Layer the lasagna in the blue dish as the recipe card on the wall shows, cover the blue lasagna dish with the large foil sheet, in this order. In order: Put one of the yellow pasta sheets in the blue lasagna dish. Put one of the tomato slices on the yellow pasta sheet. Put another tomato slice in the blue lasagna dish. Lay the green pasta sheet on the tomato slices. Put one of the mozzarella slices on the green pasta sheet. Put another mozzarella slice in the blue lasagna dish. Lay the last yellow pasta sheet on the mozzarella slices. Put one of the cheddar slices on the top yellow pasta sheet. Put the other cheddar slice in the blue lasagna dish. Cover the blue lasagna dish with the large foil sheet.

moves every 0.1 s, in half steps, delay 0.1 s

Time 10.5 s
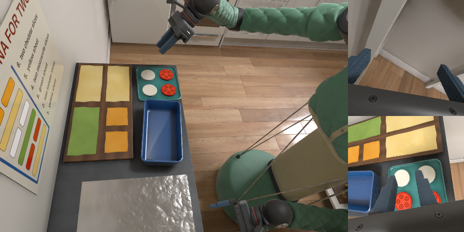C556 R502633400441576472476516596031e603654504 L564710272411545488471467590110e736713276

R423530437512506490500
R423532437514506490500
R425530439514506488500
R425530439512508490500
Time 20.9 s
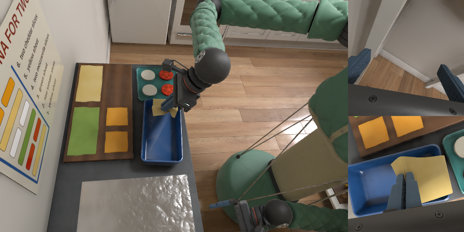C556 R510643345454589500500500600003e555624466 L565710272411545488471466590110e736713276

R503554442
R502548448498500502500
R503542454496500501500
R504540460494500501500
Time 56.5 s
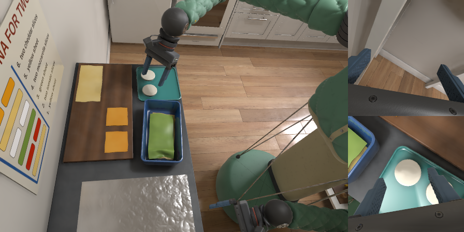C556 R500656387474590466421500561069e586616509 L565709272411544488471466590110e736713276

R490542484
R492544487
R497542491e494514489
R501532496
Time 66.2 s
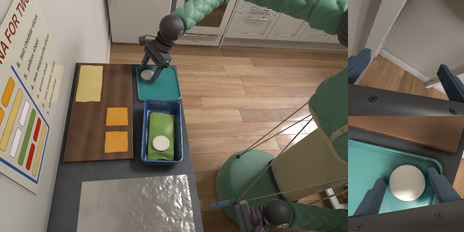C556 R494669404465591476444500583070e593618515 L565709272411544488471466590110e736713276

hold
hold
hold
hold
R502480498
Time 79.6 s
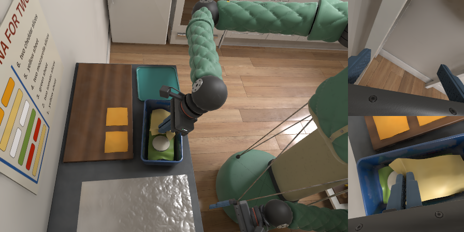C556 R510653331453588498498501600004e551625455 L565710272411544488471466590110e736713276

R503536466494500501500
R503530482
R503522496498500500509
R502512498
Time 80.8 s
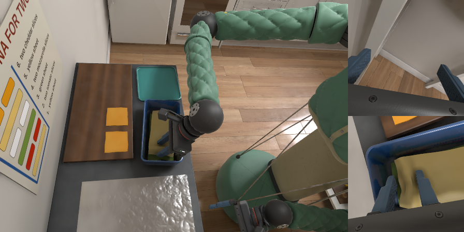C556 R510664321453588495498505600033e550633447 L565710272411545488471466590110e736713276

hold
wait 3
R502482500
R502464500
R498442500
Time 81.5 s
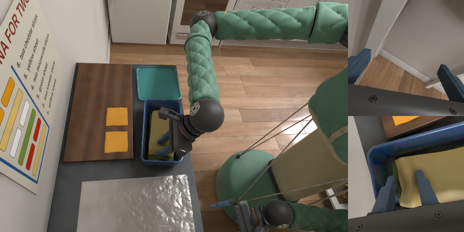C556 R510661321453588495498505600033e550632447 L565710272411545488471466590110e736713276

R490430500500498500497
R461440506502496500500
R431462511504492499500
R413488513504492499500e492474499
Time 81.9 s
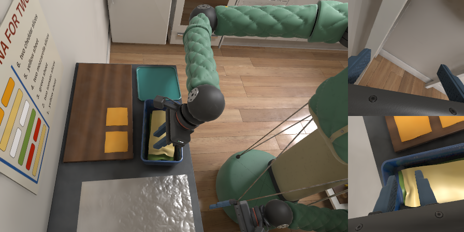C556 R504649321453588495496504600030e548626446 L565709272411544488471466590110e736713276

R409506514504492501500
R413512515504492501500
R425512512504492501500
R442508509502494500500
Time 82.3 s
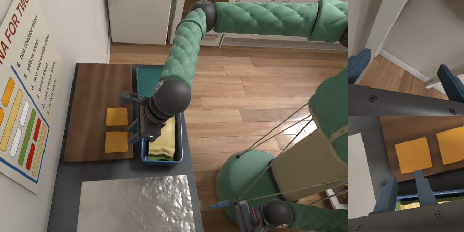C556 R485651324455589495490501600030e547621446 L565710272411545488471466590110e736713276

R463504506502496500500
R483500503
hold
hold
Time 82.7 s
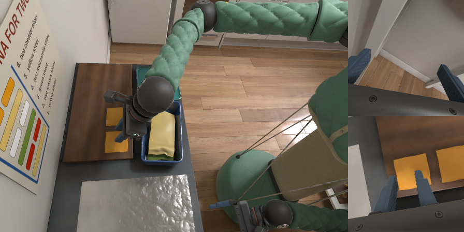C556 R477652325455589495488500599030e546620445 L565710272411544488471466590110e737713276

hold
hold
hold
R502498502
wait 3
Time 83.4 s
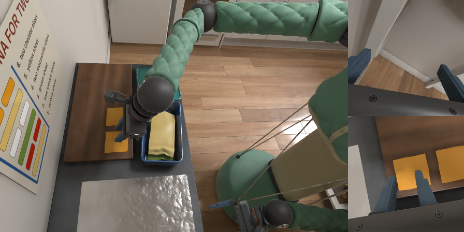C556 R477653326455589495488500599030e546621445 L565710272411544488471466590110e737713276

R496508497
R490522496
R486538496
R486544496
R490542496
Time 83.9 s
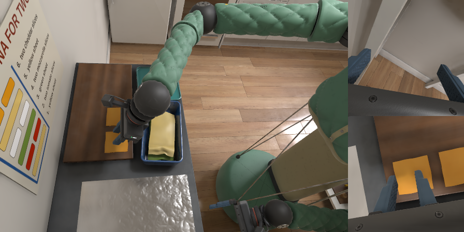C556 R475657325455589495488500599030e546623444 L565710272411544488471466590110e737713276

R494532497
R498524500
R500522500
R502514500
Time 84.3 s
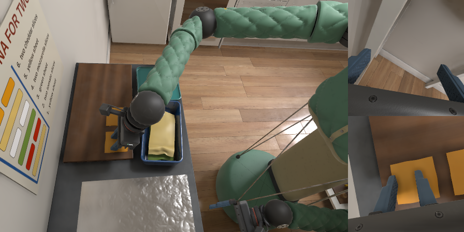C556 R473666324455589495488500599030e547626443 L565710272411544488471466590110e737713276

R502504500
hold
R502502500500500500497
hold
hold
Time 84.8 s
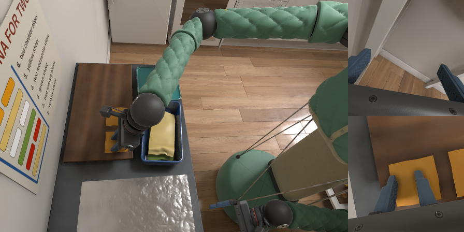C556 R473667324455589495488500599030e547627443 L565710272411544488471466590110e737713276

R502502500500500500497
hold
R502502500500500500497
hold
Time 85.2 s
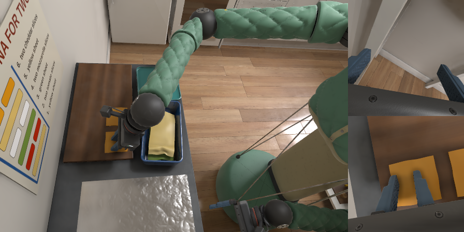C556 R473667324454589494488500599025e547627443 L565710272411544488471466590110e736713276

R502502502500500500497
hold
R502502500500500498497
hold
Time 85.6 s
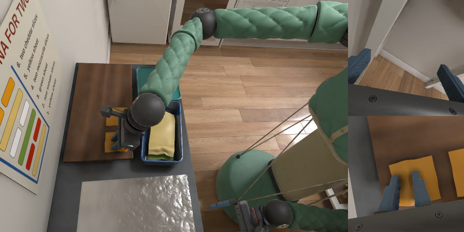C556 R473667324454589494488500599021e547627443 L565710272411544488471466590110e736713276

R502502500500500500497
hold
R502502502500500500497
hold
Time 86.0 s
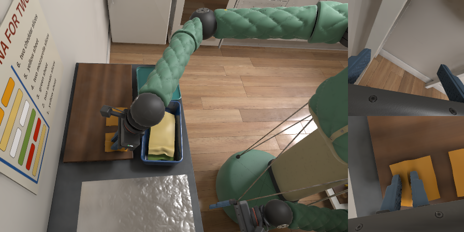C556 R473667324454589494488500599016e547627443 L565710272411544488471466590110e736713276

R502502500500500500497
hold
R502502500500500500497
hold
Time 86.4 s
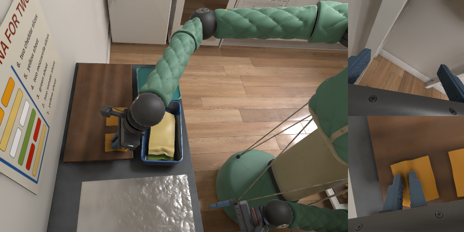C556 R473667324454589494488500599012e548628443 L565710272411544488471466590110e736713276

R502502500500500498497
hold
hold
hold
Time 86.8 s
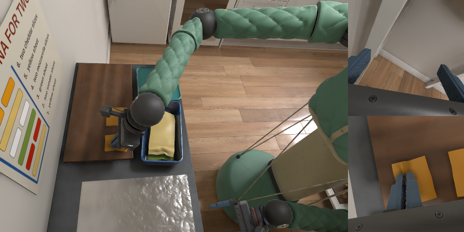C556 R473667324455589494488500599004e547627443 L565710272411544488471466590110e736713276

hold
R502486500
R502466500
R500436500
R504414501
R512400502
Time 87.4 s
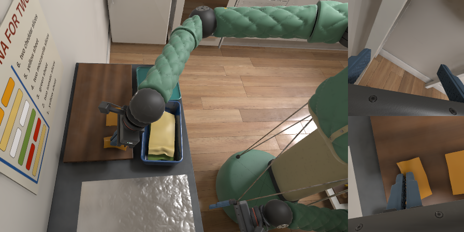C556 R473661324455589494488500599004e547625443 L564710272411545488471466590110e737713276

R525406506
R552428514500504500500e497470518
R579456523500508500500
R595482527502510500500
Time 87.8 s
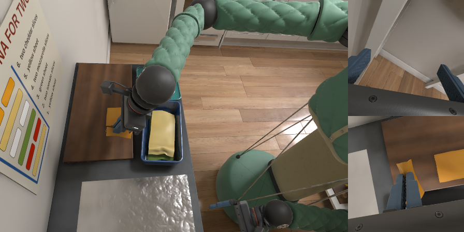C556 R479643326455589494489500599004e545616445 L565710272411544488471466590110e737713276

R597496525502508500500
R594502523500508500500
R590502522500508498500
R570502519
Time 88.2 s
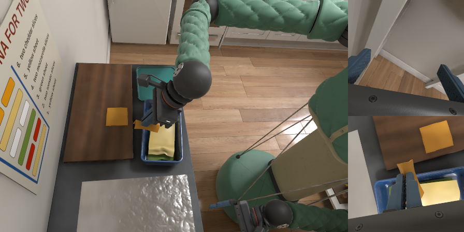C556 R499640331454589498495500600004e548618453 L565709272411544488471466590110e736713276

R549502512500502498500
R525502506500502500500
hold
hold
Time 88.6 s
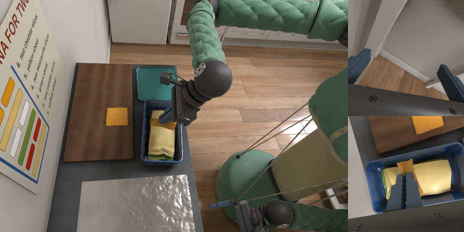C556 R509641334454589499498500600004e549619456 L565710272411544488471466590110e736713276

hold
R502512500
R502530502
R502548500
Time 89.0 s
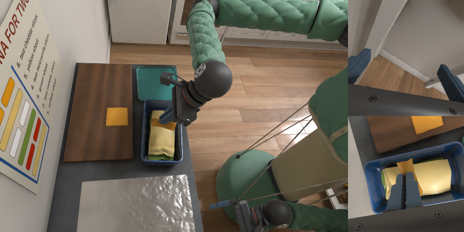C556 R509642334454589499498500600004e550620456 L565710272411544488471466590110e736713276

R503556494
R503554480496500499500
R503544470494500499500
R503536468494500499500
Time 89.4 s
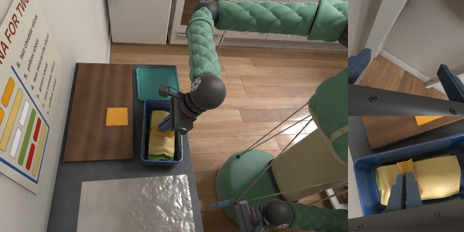C556 R509654333455589498498501600004e551626456 L565710272411545488471466590110e736713276

R502530472494500501500e501518484
R504526485
R503518496498500500510
R502510498
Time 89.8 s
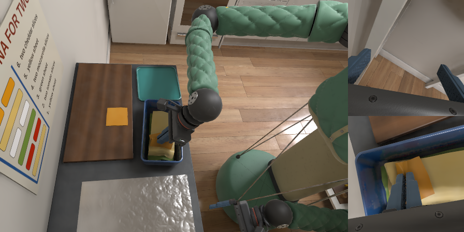C556 R510661327455589495498505600004e552630453 L565710272411544488471466590110e736713276

R501502492500500500520
R502498488
R502498488500500500510
R502498488
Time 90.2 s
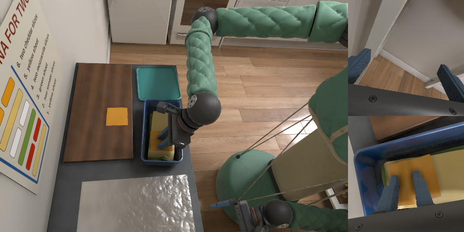C556 R510663326455589494498505600024e552631452 L565710272411544488471466590110e736713276

R502496490
R503496492
hold
hold
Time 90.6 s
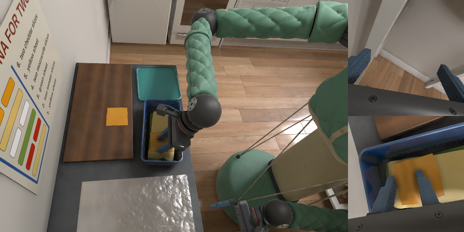C556 R510663324455589495498505600034e551631450 L565710272411544488471466590110e736713276

hold
R502478500
R500456502500500500496
R489432508
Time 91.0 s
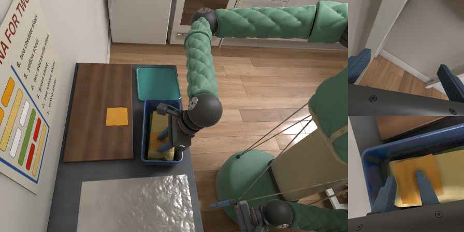C556 R510660324455589494498505600034e551631450 L565710272411545488471466590110e736713276

R475424520502498500500
R449446539502496500500
R426482555502494500500
R413504565504494501500
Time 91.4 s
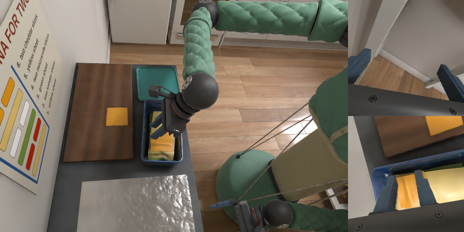C556 R501648330455589494496504600030e549624452 L565710272411544488471466590110e736713276

R413510565504494501500
R415512564504494503500
R422510559504494503500
R440506545502494500500e505490519
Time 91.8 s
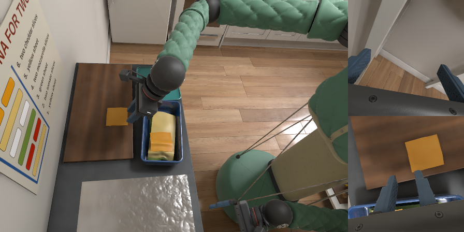C556 R482651344455589495491501600030e552621461 L565710272411545488471466590110e736713276

R461502528502496500500
R482500513
R495498503
hold
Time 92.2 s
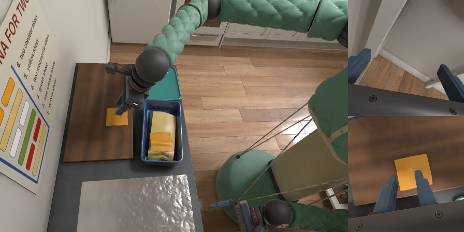C556 R474652349455589495488500599030e553619464 L565709272411544488471466590110e736713276

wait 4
R503498496
hold
hold
hold
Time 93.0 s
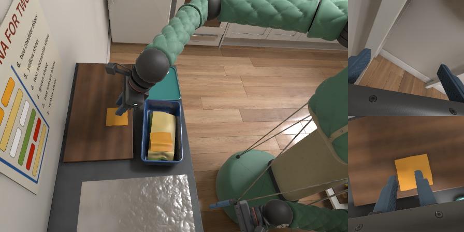C556 R474653349455589495489500599030e553619464 L565710272411544488471466590110e736713276

R498508500
R492522499
R486536498
R486542498
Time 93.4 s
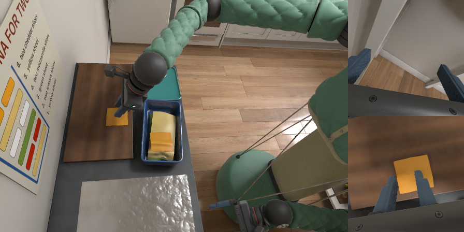C556 R473656349455589495489500599030e553621464 L565709272411544488471466590110e736713276

R490540498
R494534499
R498526498
R502522498
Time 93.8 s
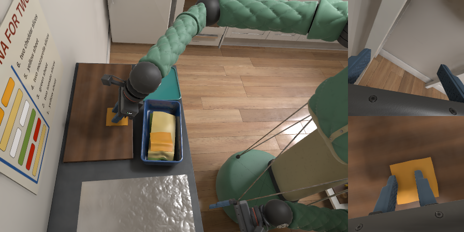C556 R470665349455589495489500599030e554625463 L565710272411545488471466590110e736713276

R502512498
hold
R502500498500500500497
hold
hold
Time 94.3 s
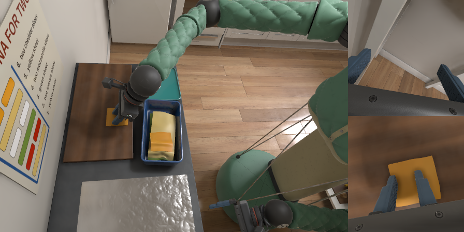C556 R470667349455589495489500599030e554626462 L565709272411544488471466590110e736713276

hold
R502500500500500500497
hold
R502500500500500500497
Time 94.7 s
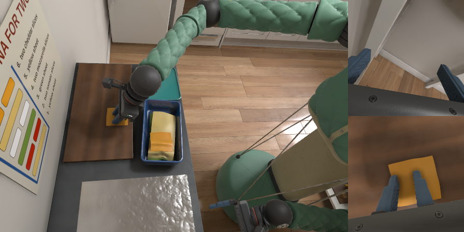C556 R470667349455589495489500599025e554626463 L565710272411544488471466590110e736713276

hold
R500500498500500500497
hold
R502500498500500500497
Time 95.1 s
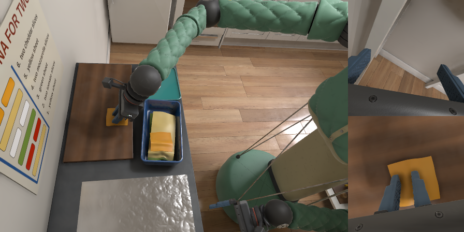C556 R470667349455589495489500599019e554626463 L565710272411544488471466590110e736713276

hold
R502500500500500500497
hold
R502500498500500500497
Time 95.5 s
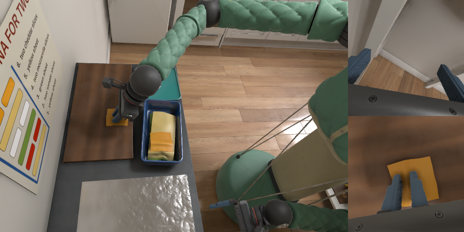C556 R470667349455589495489500599014e554626463 L565710272411544488471466590110e736713276

hold
R502500498500500500497
hold
R502500500500500500497
